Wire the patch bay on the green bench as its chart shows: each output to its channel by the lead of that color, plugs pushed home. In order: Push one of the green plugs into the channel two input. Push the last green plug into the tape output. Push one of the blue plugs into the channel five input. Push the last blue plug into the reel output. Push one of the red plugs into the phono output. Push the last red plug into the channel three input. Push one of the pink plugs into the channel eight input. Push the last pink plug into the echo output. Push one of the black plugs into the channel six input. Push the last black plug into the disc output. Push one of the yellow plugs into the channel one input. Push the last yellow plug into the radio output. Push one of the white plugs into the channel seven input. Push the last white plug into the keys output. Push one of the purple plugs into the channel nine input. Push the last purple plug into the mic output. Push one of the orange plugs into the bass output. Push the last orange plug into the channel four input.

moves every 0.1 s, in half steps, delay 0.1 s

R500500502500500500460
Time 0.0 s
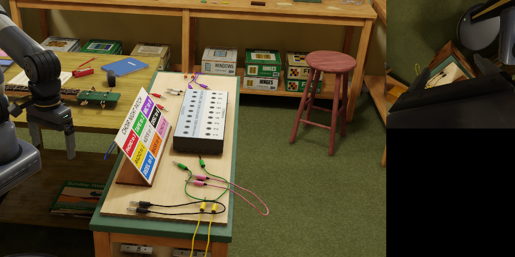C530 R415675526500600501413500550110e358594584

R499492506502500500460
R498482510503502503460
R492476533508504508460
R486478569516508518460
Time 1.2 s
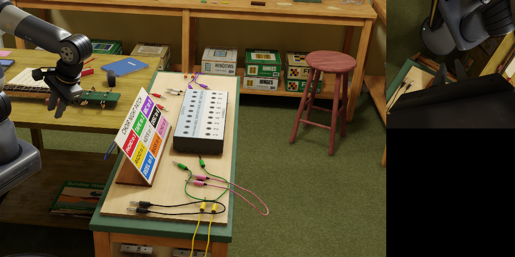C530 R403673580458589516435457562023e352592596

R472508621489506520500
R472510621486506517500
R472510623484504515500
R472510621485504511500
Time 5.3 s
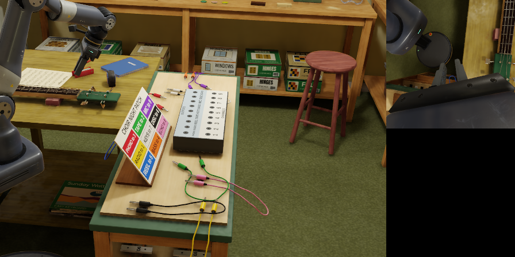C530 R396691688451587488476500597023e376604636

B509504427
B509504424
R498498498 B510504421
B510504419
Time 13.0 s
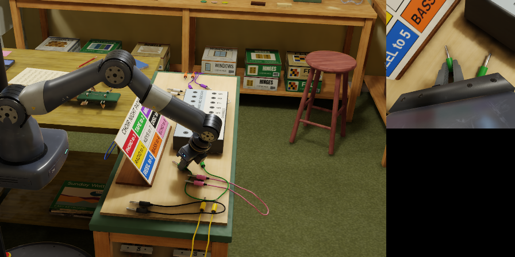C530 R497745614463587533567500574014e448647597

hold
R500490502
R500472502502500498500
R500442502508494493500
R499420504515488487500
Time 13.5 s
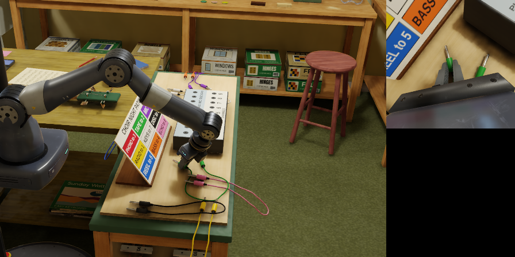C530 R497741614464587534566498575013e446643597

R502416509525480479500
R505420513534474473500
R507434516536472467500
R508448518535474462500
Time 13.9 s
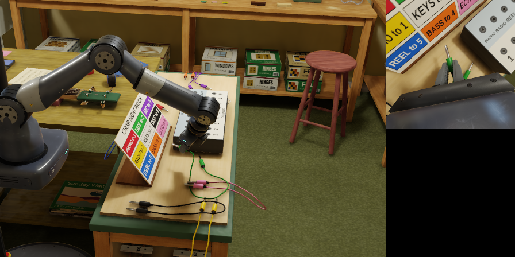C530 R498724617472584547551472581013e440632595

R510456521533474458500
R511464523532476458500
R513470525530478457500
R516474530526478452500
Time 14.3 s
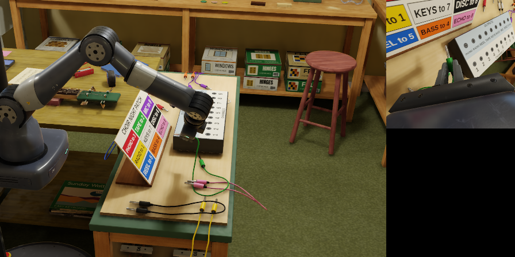C530 R501715622487577563522440577013e435627593

R517478534523482450500
R518480539521484447500
R520484541516486446500
R523486546512488445500
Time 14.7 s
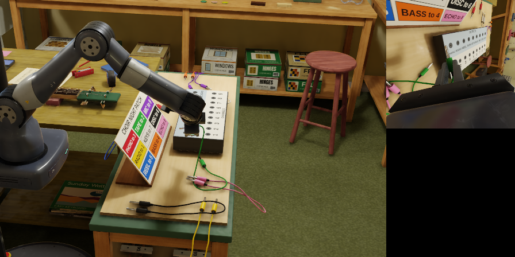C530 R505711628503567574491427567013e433624593

R524486550508490442500
R524488548504492444500
R524490548498496444500
R526490549494498443500
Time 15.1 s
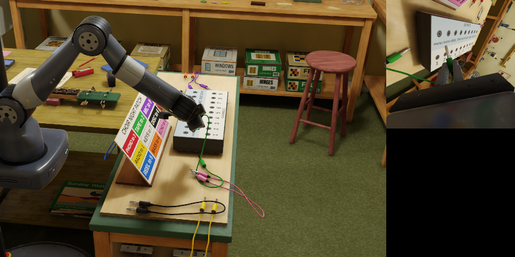C530 R511708640526556579453436561013e430621598

R524488548488500442500
R521490543481502447500
R520492541474502449500
R519498537473504455500
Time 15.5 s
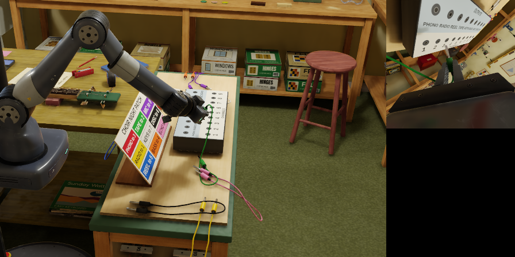C530 R517707651549548573433468567014e428618606

R515510528475504466500
R510522521477502475500
R506532511483502484500
R501534506
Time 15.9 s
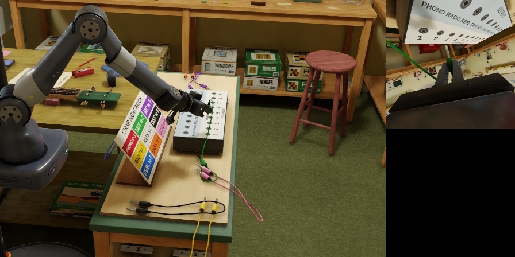C530 R520710657562548563430497571014e429619612

R500522502497500497500
R498510500
hold
hold
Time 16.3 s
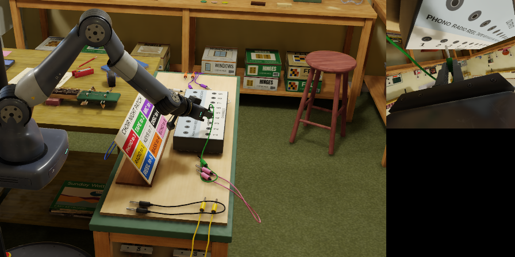C530 R520715657563548561430500572014e430621612

hold
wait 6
R498500498
R499502496502500498500
R499504496
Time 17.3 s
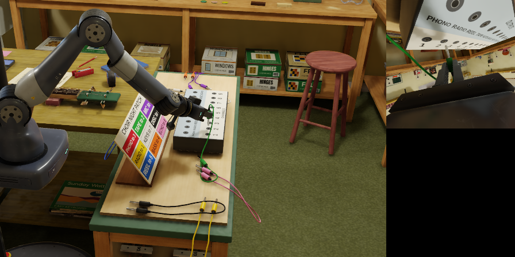C530 R520715657563548561430500572014e431621612

R497506497
R498506498
R498506498
R498506500
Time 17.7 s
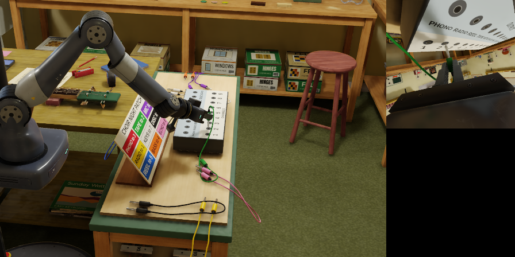C530 R521717657563547562430500572014e432622612

R496506499
R498508500
R498508498
hold
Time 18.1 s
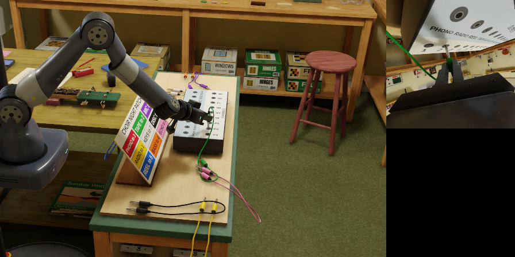C530 R521718657563547562430500572014e433624612

hold
hold
R495508497
R497516497
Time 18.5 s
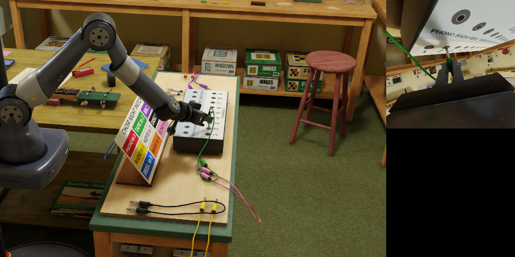C530 R521719657563546562430500572014e433624612

R497522497
R497524497
R497530497
R497532497
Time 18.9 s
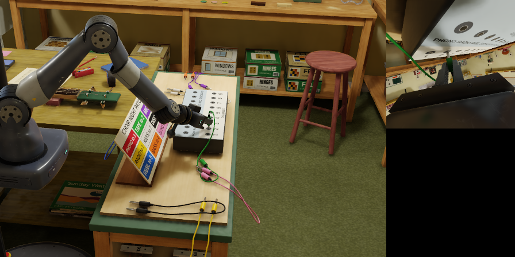C530 R521722657564546562430500572014e435626613

R497540497
R497548497
R497554497
R497552497
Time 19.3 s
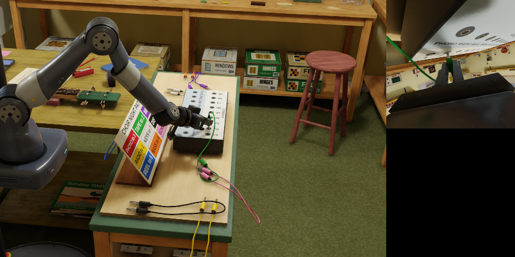C530 R521723657564544563430500571014e436628612

hold
hold
hold
R495518497
R495510497
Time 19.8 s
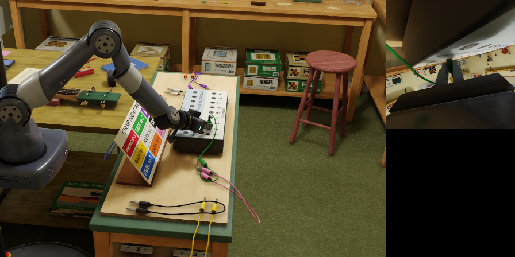C530 R521726657564544563430500572013e437630613

R495504497
R495496497
R495494497
hold
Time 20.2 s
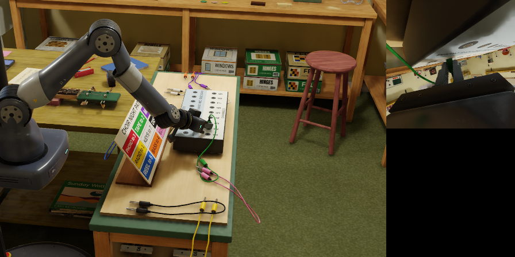C530 R521726657564546562430500572013e436629613

hold
R495496495498500502510
R495498495
hold
hold
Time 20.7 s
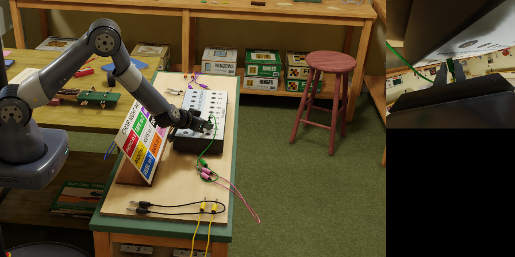C530 R521726657563547561430500572023e436628613

hold
hold
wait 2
R490490492
R479482481
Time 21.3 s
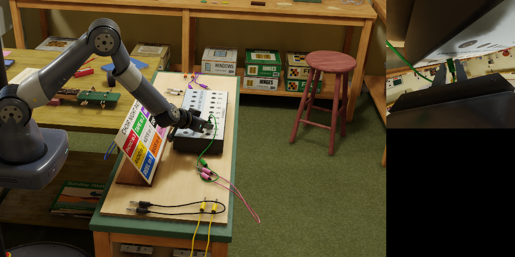C530 R521726657563547561430500572023e436628613

R464466466
R451452453502500500500
R438434444507500504500
R431428440512500509500
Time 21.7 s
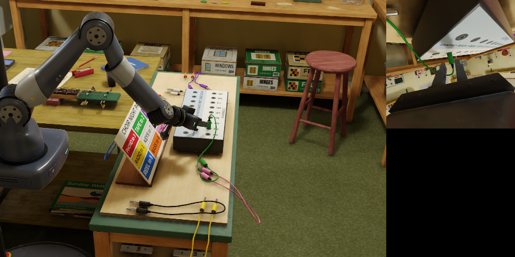C530 R512718649563547562431499572023e427617606

R439442452526498520500
R450462465540496533500
R463480472540496541500
R471486475537496547500
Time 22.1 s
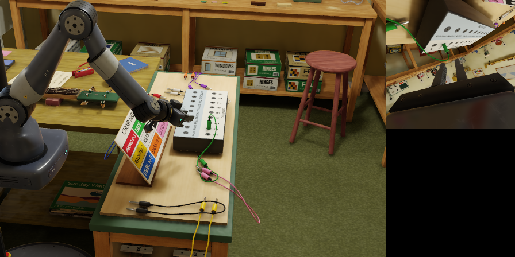C530 R501707640556544570431477569023e421612600

R479492475528496551500
R485494474522496552500
R493496474517500553500
R500498473511502553500
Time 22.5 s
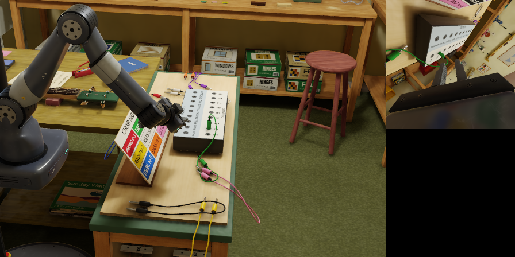C530 R496705633535545582449435557023e423614592

R504500472505504554500
R509502469501506553500
R514504470497508554500
R518510471493510554500
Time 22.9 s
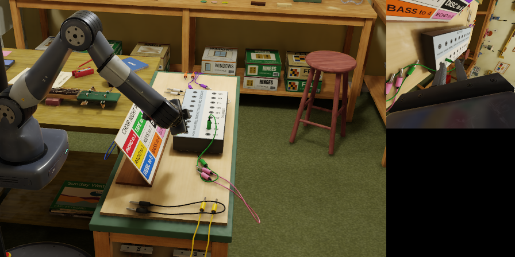C530 R497705628520552583476420556023e425616590

R522514472487516552500
R525518471483518552500
R528522473481522551500
R533528472479526551500
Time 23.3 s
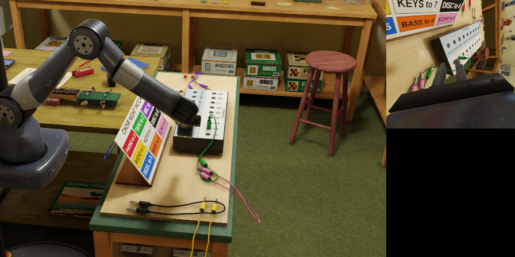C530 R503709621502566575520426565023e433625589

R532530474476526546500
R532534476475528542500
R535538479471532541500
R535542481469536538500
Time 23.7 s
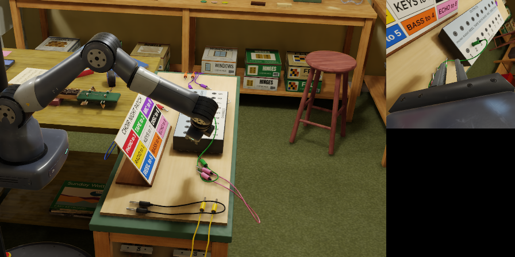C530 R511717615491578562555452568023e441636590

R532544482470536535500
R532546484471536533500
R527546489472534527500
R520546494475530519500
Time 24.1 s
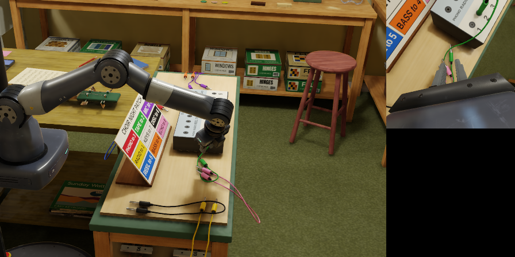C530 R518725612484586548578481560023e447647592

R512540501483522513500
R505536505488514510500
R499522506493508505500
R497510503
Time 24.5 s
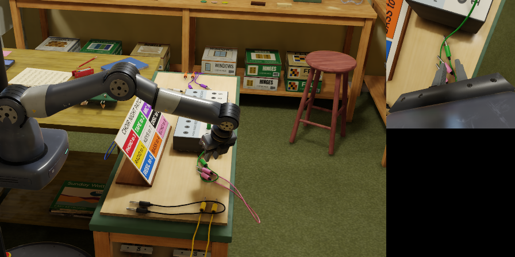C530 R521735612480591538589500546023e451657596

hold
hold
hold
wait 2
R492500507
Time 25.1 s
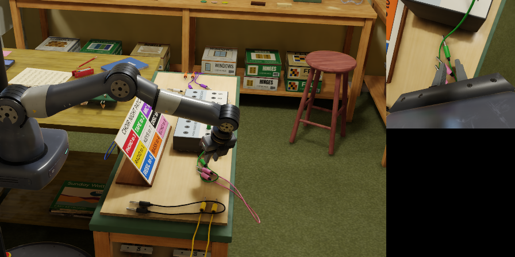C530 R521736613481591537589500546023e451657596

R485504515
R478510526500502500500
R477516530
R480522526
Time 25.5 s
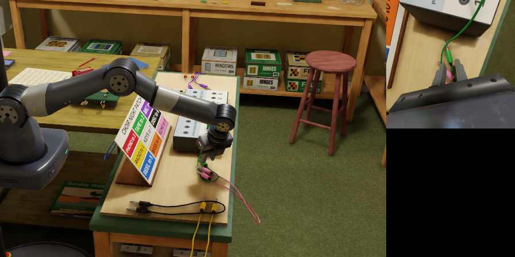C530 R517739618481591538589500545023e450653598

R486524517
R492522509
R495518503
R498510502
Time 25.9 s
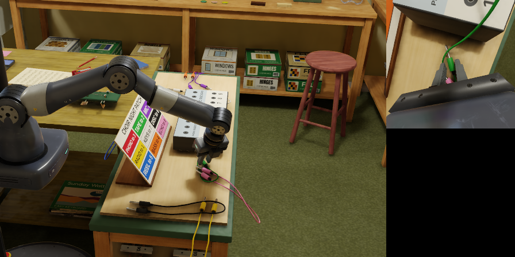C530 R515744620481591538589500545023e450653600

hold
hold
R498498498500500500476
hold
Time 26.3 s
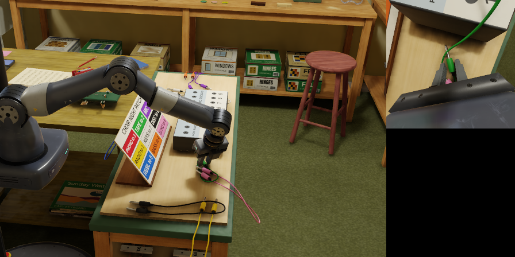C530 R515744620481591538589500545019e450654600

hold
hold
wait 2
R498484500
R498466500
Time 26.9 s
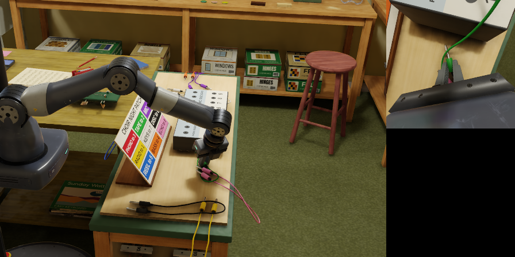C530 R515744620481591538589500545013e450653600

R498438502497500497500
R497412505493500494500
R496390511486498491500
R495380515480496488500
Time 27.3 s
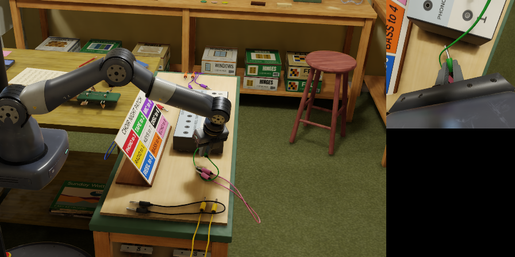C530 R515729621484593534589499545013e445641602

R493376525473494482500
R491382535468494477500
R488388548463492474500
R485396562455492470500
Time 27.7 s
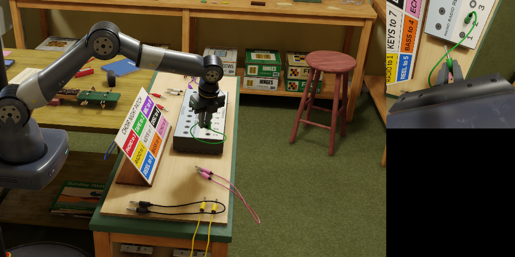C530 R514703628498599513587496549013e432622612

R481418578452492467500
R480440592452490465500
R478468602452490465500
R475490607449490462500
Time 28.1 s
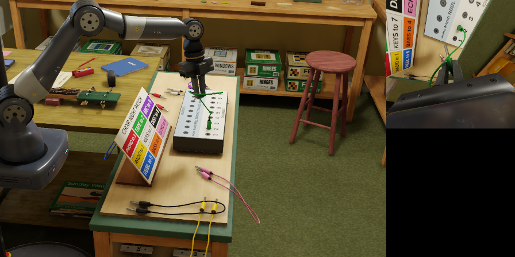C530 R510688646523595478582494557013e419615628

R476514603449490462500
R479532598450490465500
R482552586450490465500
R485564572454490466500
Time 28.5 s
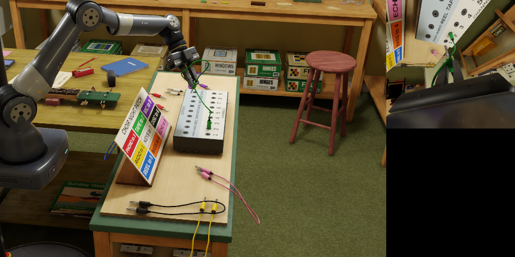C530 R505692669548571448576496565013e416625649

R486572554463492472500
R490574537472494480500
R494564519482496488500
R496548507493498494500
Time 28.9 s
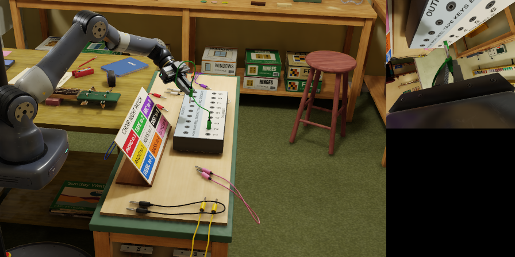C530 R503706679562546436572499569013e417638661

R498526502498500498500
R498512500
hold
hold
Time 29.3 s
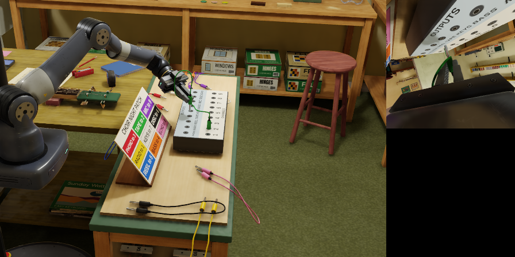C530 R502714681563542435572499570013e418644664

hold
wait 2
R499504496
R497510493502500500500
R498512491
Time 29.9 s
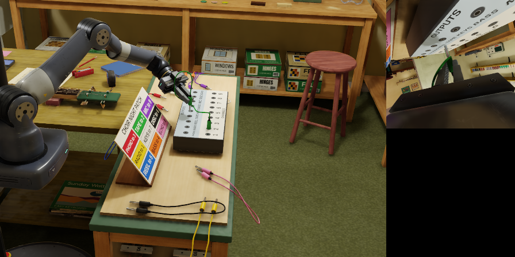C530 R502715680563542435572499570013e418644664

R497512493
R498510498
R498506500
R498506498
